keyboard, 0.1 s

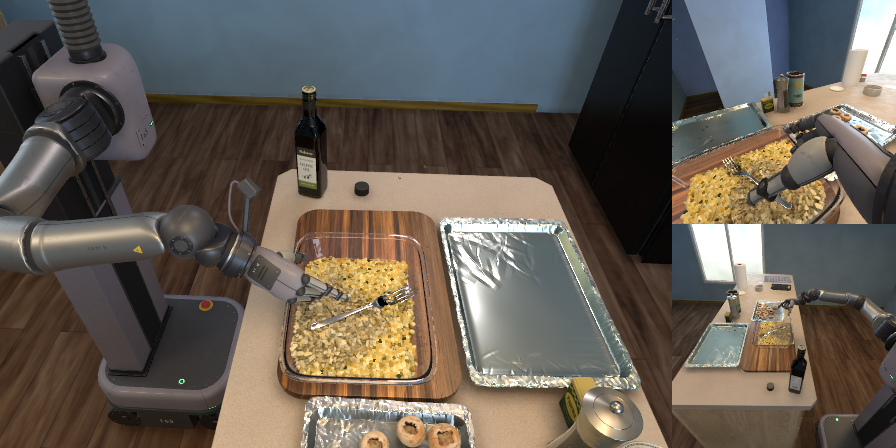R -21 535 473, 62 63 47, 61 0 -79, 60, tips 13 -10 103, 13 89 104, 5 37 62, -8 34 55. Camera 704, 0 67 74, 100 0 0

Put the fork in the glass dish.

-
